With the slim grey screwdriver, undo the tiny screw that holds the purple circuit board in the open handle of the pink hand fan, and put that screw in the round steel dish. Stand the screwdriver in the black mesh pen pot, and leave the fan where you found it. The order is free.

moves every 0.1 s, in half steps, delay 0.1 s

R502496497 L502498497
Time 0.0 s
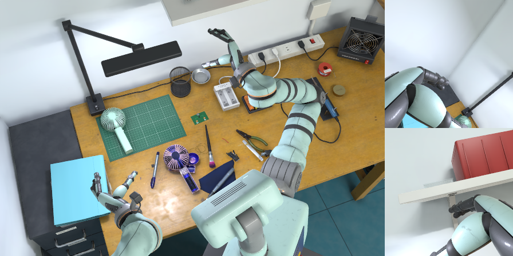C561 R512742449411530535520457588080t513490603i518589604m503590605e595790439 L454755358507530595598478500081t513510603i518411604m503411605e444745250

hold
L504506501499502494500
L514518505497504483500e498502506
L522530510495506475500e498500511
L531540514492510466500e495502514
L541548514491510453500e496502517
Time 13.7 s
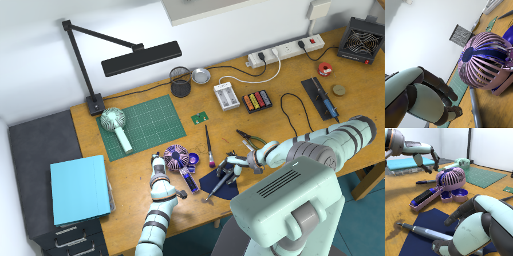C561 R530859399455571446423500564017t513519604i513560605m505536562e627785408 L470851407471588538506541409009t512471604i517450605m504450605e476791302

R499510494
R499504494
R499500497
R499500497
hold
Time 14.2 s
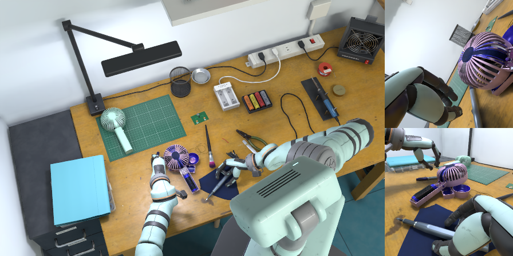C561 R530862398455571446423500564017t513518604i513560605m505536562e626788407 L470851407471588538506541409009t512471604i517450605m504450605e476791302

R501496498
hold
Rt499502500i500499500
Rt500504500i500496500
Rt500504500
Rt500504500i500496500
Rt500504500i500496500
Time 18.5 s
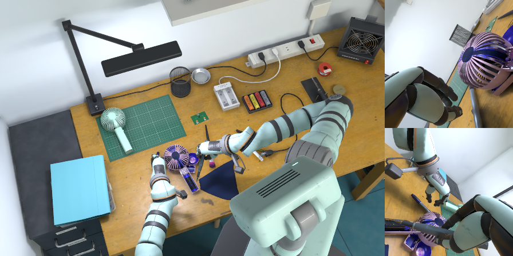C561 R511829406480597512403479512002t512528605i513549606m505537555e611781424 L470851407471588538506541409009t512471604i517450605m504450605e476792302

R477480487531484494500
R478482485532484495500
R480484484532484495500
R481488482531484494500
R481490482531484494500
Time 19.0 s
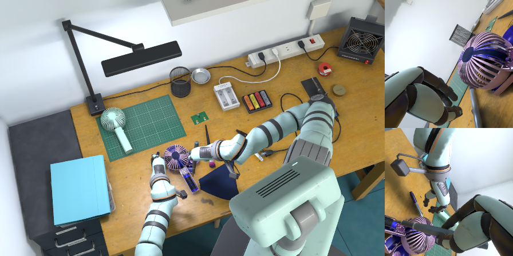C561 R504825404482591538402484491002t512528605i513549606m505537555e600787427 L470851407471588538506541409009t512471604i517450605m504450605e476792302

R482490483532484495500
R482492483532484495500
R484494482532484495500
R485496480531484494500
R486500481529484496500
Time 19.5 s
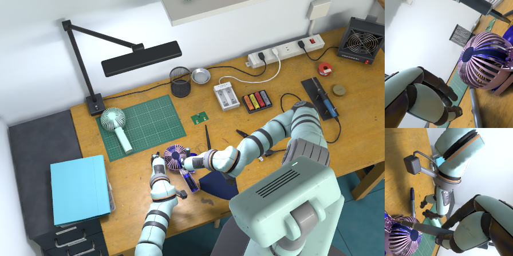C561 R499824401479576561404495472002t512528605i513549606m505537555e589794426 L470851407471588538506541409009t512471604i517450605m504450605e476792302

R487504484529484496500
R488508485528486495500
R490510486524488497500
R492512490518490498500
R496514492514492497500
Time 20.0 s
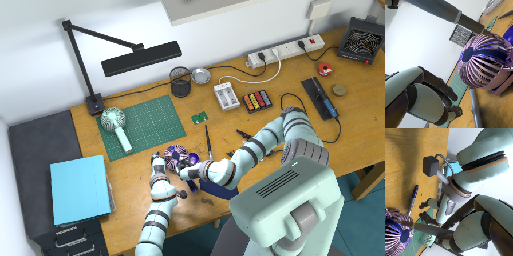C561 R495826398473560575409508460002t512529605i513549606m505537555e582799423 L470851407471588538506541409009t512471604i517450605m504450605e476792302

R499516497508496498500
R502518501
R502516501
R502508501
R501502498
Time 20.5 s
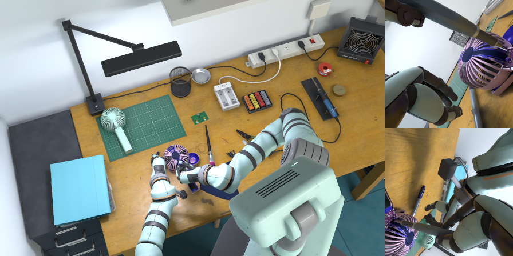C561 R495831398471556578410511458002t512529605i513549606m505537555e582799423 L470851407471588538506541409009t512471604i517450605m504450605e476792302

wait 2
R501496498
hold
R501498498
R501500498499500502500
R503502499497498501500
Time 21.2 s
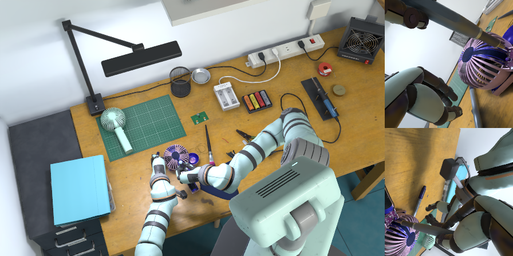C561 R495832398471556577410511458002t512529605i513549606m505537555e582799423 L470851407471588538506541409009t512471604i517450605m504450605e476792302

R503502499496498502500
R501502498496498502500e500488510
R501502498497498501500
hold
hold
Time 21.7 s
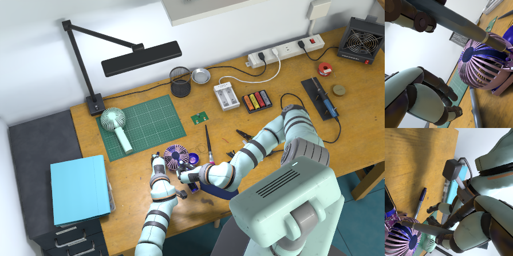C561 R495833399469558575410509457002t512529605i513549606m505537555e583797424 L470851407471588538506541409009t512471604i517450605m504450605e476791302

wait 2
R502498497
R503500499499500502500
R501502498
R501502498
R501502498
hold
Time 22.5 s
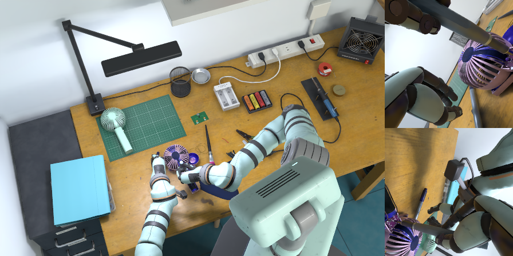C561 R495834399469559575410508457002t512529605i513549606m505537555e583797425 L470851407471588538506541409009t512471604i517450605m504450605e476792302

hold
hold
R503500499
hold
R502500501499492497500t502509498i502491497
R502500501499484494500t503510497i502490496m500501499
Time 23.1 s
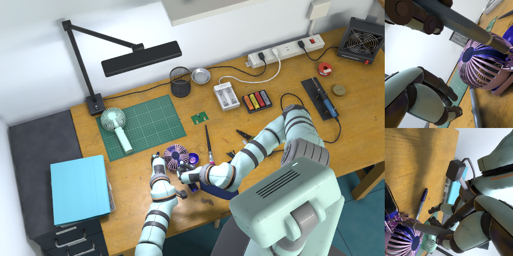C561 R495834399469559575410508456002t512529605i513549606m505537555e583797425 L470851407471588538506541409009t512471604i517450605m504450605e476791302

R503500499499476494500t503511497i502488496m500501498
R502500501500466493500t503513496i502487495
R503500502498464492500t502514495i502486495
R503498502498464492500i503485494
R503498502498462492500t503514495
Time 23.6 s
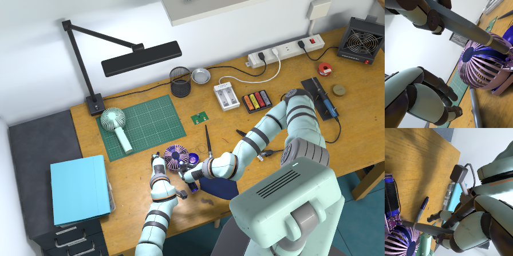C561 R495834399455561565424512436001t512529604i513549606m505538553e584784433 L470851407471588538506541409009t512471604i517450605m504450605e476791302

R502498504498462492500
R502498504498464492500
R503500502498464489500
R503500502498462489500
R502500504498462492500
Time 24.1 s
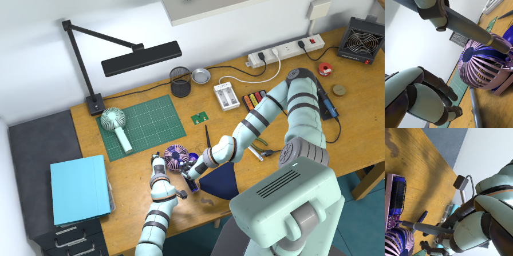C561 R495834399440566546452516414001t512530604i515549606m505538553e582767439 L470851407471588538506541409009t512471604i517450605m504450605e476792302

R501500506498464492500
R501500506500464490500
R501500503500464490500
R499500504498464492500
R499500504498464492500
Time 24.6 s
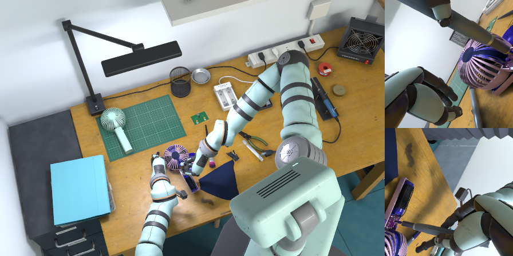C561 R496834399434571522486518403001t512530604i515549606m505538553e572750442 L470851407471588538506541409009t512471604i517450605m504450605e476792302

R498500506500464490500
R498498506501464488500
R499498504502464489500t504514495e428460478
R499500504501462491500
R499500504500462490500e451488483
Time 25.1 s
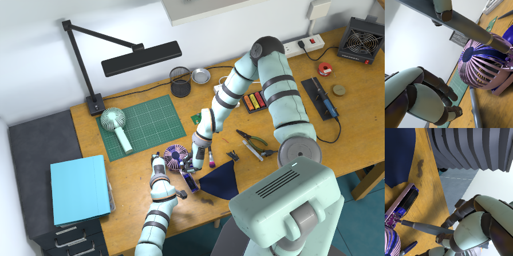C561 R495834399435576499521516404001t513530604i515549606m505538553e552734439 L470851407471588538506541409009t512471604i517450605m504450605e476792302

R499500504500464490500e462498489
R498500503500464490500e465506488
R496500502501464491500e469512489
R497500501501464491500e472518491
R499500502501462491500e474520492
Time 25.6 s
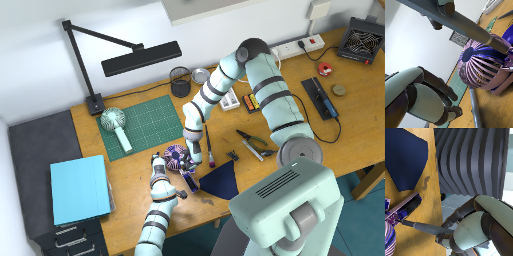C561 R495834400446581477554512417001t513530604i515549606m505538553e542733436 L470851407471588538506541409009t512471604i517450605m504450605e476792302

R499500502500462490500e474524492
R497502501498464492500e474530492
R497502501500464493500e477526491
R497500501501464491500e472526488
R496502499501464491500
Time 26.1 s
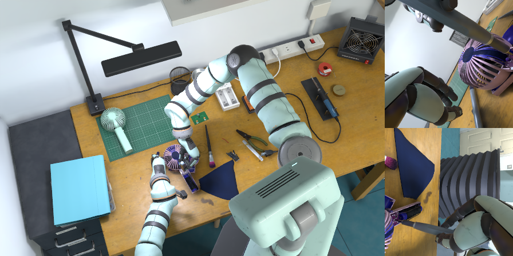C561 R495834400464584460580506440001t513530604i515549606m505538553e537738434 L470851407471588538506541409009t512471604i517450605m504450605e476791302

R496502499500464493500
R497502501500462493500t504514495
R498502499500462493500
R497500498501464491500
R497502498501464491500e461522471
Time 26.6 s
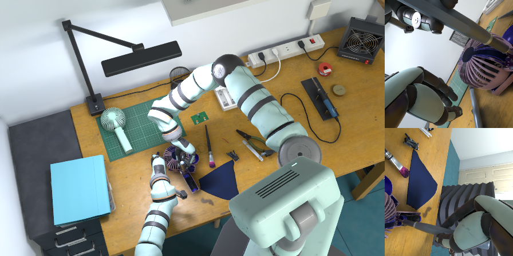C561 R495834400486585450596499471001t513530604i515549606m505538553e526742429 L470851407471588538506541409009t512471604i517450605m504450605e476792302

R497502498498462492500
R497502498498464492500
R497502498500464493500e465516466
R497502498500462493500e470522470
R497502498501462491500
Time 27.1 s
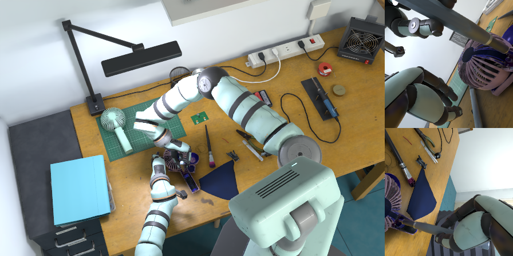C561 R495834400510585448599491505001t514530604i515549606m505538553e516745421 L470851407471588538506541409009t512471604i517450605m504450605e476791302

R499502497501464491500
R499502497500464493500e475516469
R499502497501470496500
R499502497501478496500
R499498497
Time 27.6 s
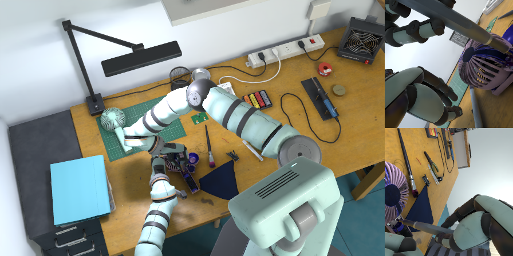C561 R494834400532583455592484537001t514530604i515549606m505538553e510748413 L470851407471588538506541409009t512471604i517450605m504450605e476791302

R502494497500496500500
R502490497
R501488496t503512496i500487495
R502490494t501508498i499491497
Rt500506498i500493498
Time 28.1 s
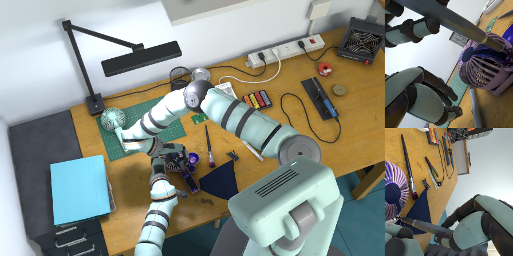C561 R494833400535583456590484541001t515529604i514549606m505538553e508747412 L470851407471588538506541409009t512471604i517450605m504450605e476791302

Rt498507498m500500501
hold
R503496499500502500500
R503496499501514503500
R504496498501528506500
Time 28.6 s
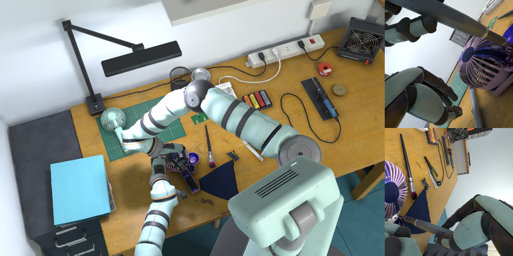C561 R494832400535583456590484541002t515529605i513550606m505538554e509746412 L470851407471588538506541409009t512471604i517450605m504450605e476791302

R508496498502548511500
R510496500502564516500i501491497
R510496500502572516500t500509498i502490497
R510496500502574516500t500510497i502489496
R509496497500574517500t500512496i502488496m500500499
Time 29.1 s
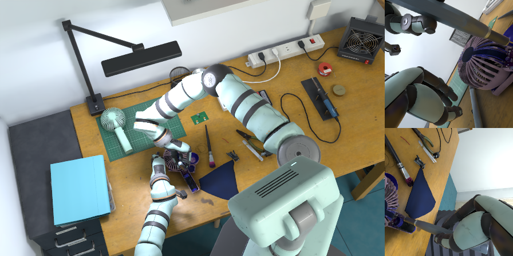C561 R495832400503586449600493494002t514529605i513549606m505538554e523746426 L470851407471588538506541409009t512471604i517450605m504450605e476791302

R508496496500574517500t500513495i502486495
R509496494502574516500t500515495i502485495
R509496494502574516500
R507496493500574517500t500514495i503485494
R507496493502574518500
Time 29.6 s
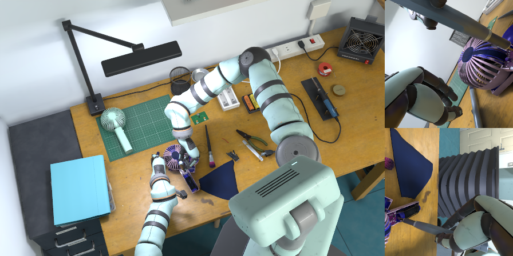C561 R495833399458584466572508431001t514529605i513549606m505538553e548745439 L470851407471588538506541409009t512471604i517450605m504450605e476792302

R506496492502572518500e567490512
R505498489500572517500
R505498489500574517500
R502498489502574518500
R501496488502572518500
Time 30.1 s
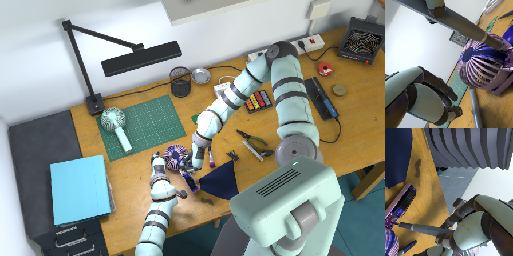C561 R495833399435575507508517402001t512529605i515548606m505538553e565742442 L470851407471588538506541409009t512471604i517450605m504450605e476791302

R501498488503572517500
R501498488503574517500
R501498488503572517500t503515495
R500498490503568517500
R498498492503562514500
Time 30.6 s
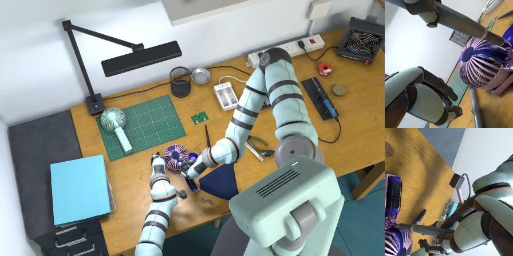C561 R495833399446565553441515421001t512529604i515548606m505538553e560751442 L470851407471588538506541409009t512471604i517450605m504450605e476791302

R498498492504550512500
R500498493503540509500e479564481
R500496493503528507500
R499496494502516504500
Rt504511497i500490497
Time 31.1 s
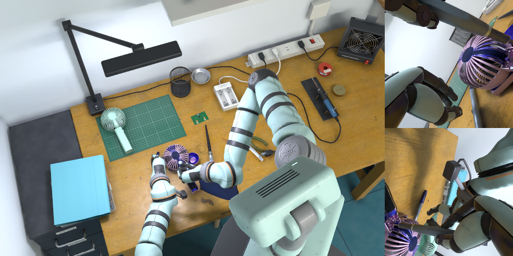C561 R495833398468560573412509454001t512529605i515548606m505538553e555770438 L470851407471588538506541409009t512471604i517450605m504450605e476791302

R502498497502502501500t503507498i499494498
Rm500500501
hold
hold
R499498497504502498500
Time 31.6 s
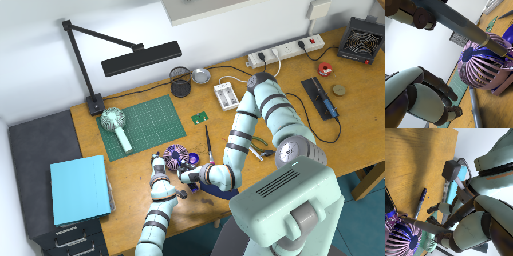C561 R495833398470559575410509457002t515529605i513550606m505538554e555772437 L470851407471588538506541409009t512471604i517450605m504450605e476791302

R497498498506504495500
R497498498506504495500
R497498498506504495500
hold
Rt499507498i501492497m500500501
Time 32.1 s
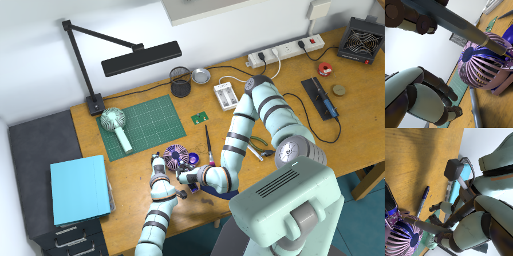C561 R494833399475557578409514460002t515529605i513550606m505538554e552774436 L470851407471588538506541409009t512471604i517450605m504450605e476791302

hold
hold
R501496498501502498500
hold
R502496497501502498500
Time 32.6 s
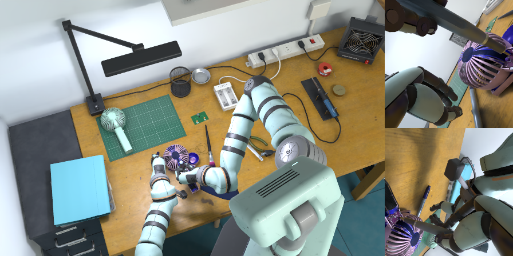C561 R495833399476557579409515461002t514529605i513550606m505538555e552774436 L470851407471588538506541409009t512471604i517450605m504450605e476791302

R502496497502502497500
hold
hold
R501498498499498502500
R501498498498498503500
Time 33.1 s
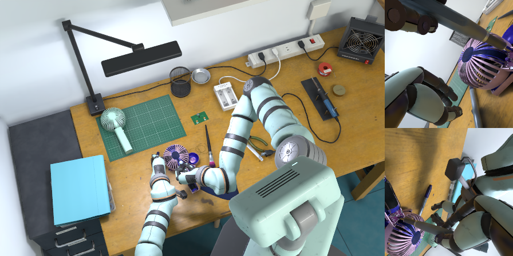C561 R495833399478556580409518462002t514529605i513550606m505538555e552775435 L470851407471588538506541409009t512471604i517450605m504450605e476791302

hold
hold
R501498496
R501500496
R501500498
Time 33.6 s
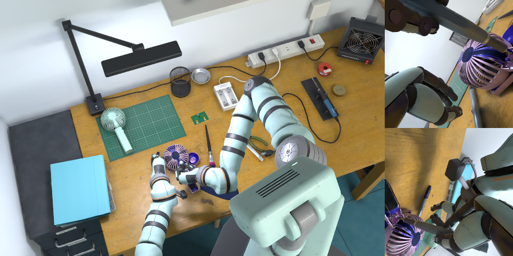C561 R495833399476557579409516461002t514529605i513550606m505538555e552775435 L470851407471588538506541409009t512471604i517450605m504450605e476791302

R501502498t499507498
R501502498
R501502498
R503502499
Rt500508498i502490497
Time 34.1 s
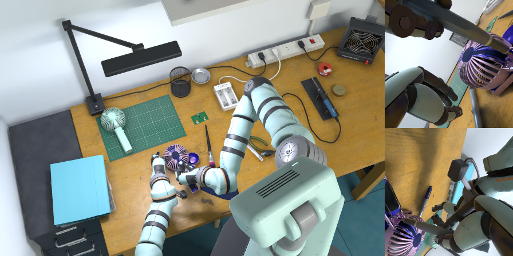C561 R495834399476557579409516461002t512529605i513550606m505538555e552775435 L470851407471588538506541409009t512471604i517450605m504450605e476791302

Rt501509497i502489496m500500499
Rt501511497i502487496
Rt501512496i502486495
Rt501514496i502485495m500500499
R501500498500498500500t502514495i503485494
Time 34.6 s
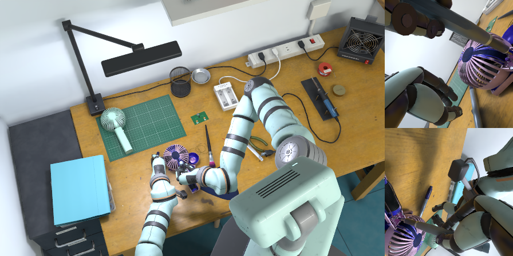C561 R495835399476557579409516461002t512529605i513549606m505538554e552775435 L470851407471588538506541409009t512471604i517450605m504450605e476791302

R503500499501492498500
R503500502501484496500
R503500502499474494500
R506500502498466492500e505442518
R505500503500464490500
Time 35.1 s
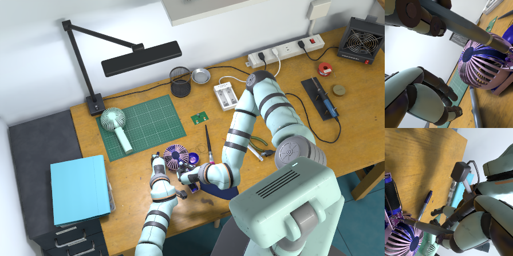C561 R495835399466558574417518447001t512529604i514549606m505538553e553770437 L470851407471588538506541409009t512471604i517450605m504450605e476791302

R505500503500464490500
R505500503498464492500
R505500503498464492500
R504498505500462490500
R502498504498462489500e509452504
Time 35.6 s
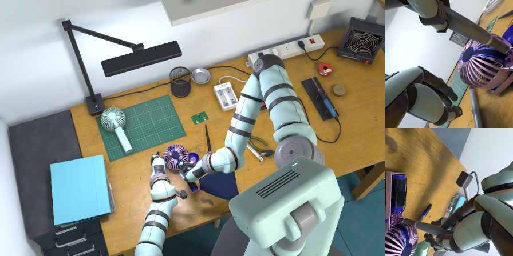C561 R495834399447561558441523422001t512529604i514549605m505538553e557755441 L470851407471588538506541409009t512471604i517450605m504450605e476792302

R502500504498464492500
R502500504498464492500
R502498504500464490500
R503500507500464490500
R502500504500464490500
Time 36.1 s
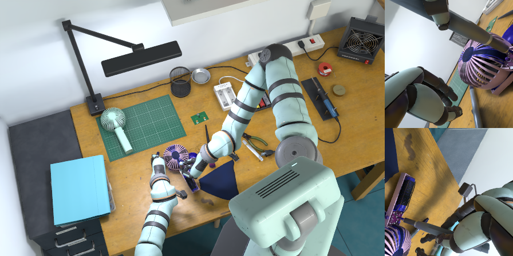C561 R495834399435567537473525407001t512529604i514549605m505538553e561745442 L470851407471588538506541409009t512471604i517450605m504450605e476792302

R502500504500464490500
R501500506498464492500
R499498504498464492500t503515495i501486495
R499498504500464490500
R499500504501462491500
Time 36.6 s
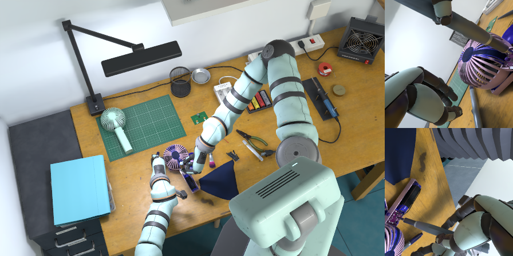C561 R495834399432572513508525403001t512529604i513549606m505538553e561740442 L470851407471588538506541409009t512471604i517450605m504450605e476792302

R498500503500462493500
R498500503500464490500
R499498504500464490500
R501500503500464493500
R499500502500464493500
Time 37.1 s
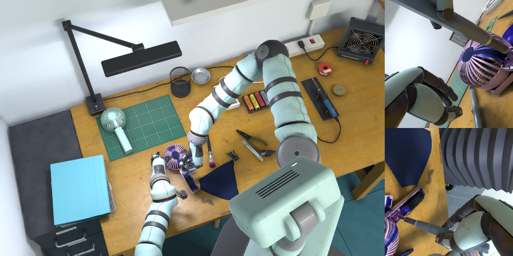C561 R495834400438577489543522412001t513530604i513549606m505538553e557740441 L470851407471588538506541409009t512471604i517450605m504450605e476792302

R496500502500464490500
R496500502500464490500
R498500503501464491500
R499500502500464493500
R497500501500464493500
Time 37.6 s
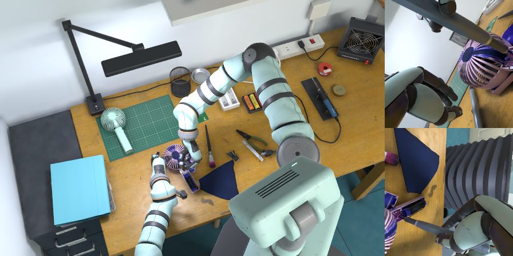C561 R495834400451582469572517432001t513530604i513550606m505538553e548741439 L470851407471588538506541409009t512471604i517450605m504450605e476792302

R497500501501462491500
R497500501501464491500
R497500501500464493500
R497500501498462492500
R496500499500464490500
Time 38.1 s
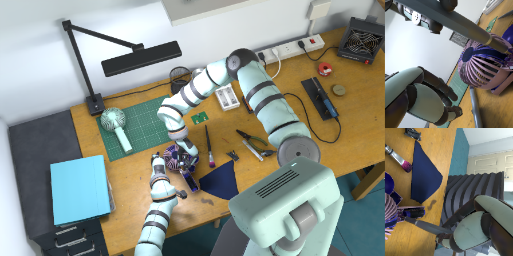C561 R495834400471584454592510461001t513530604i513550606m505538553e537742435 L470851407471588538506541409009t512471604i517450605m504450605e476792302

R496500499501464491500
R497500501500462493500
R497500498500462493500
R497502498500464493500
R497500498500464493500
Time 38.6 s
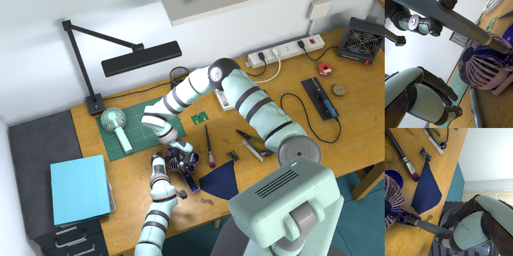C561 R495834400495585447600502495001t513530604i513550606m505538553e525744428 L470851407471588538506541409009t512471604i517450605m504450605e476792302

R497500498501464491500
R497502498501462491500
R497500498500462493500
R499500497500464493500t501513495
R499502497502472494500
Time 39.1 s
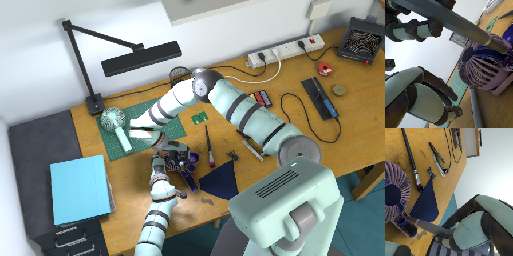C561 R494834400520583449596495529001t513530604i513550606m505538553e514745419 L470851407471588538506541409009t512471604i517450605m504450605e476792302

R499500497502480497500e488512485
R501496498
R502492497500496500500
R501484496t501511497i503486495
R502480494t500507498i501490497
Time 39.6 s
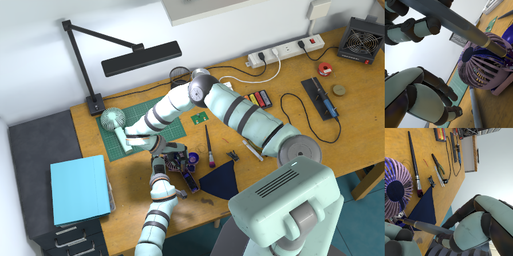C561 R494833400529583452591492541001t513529604i513549606m505538553e511746415 L470851407471588538506541409009t512471604i517450605m504450605e476791302

Rt500506498i501492497
R501494496m500500501
hold
Ri501493498
R501496498500504500500
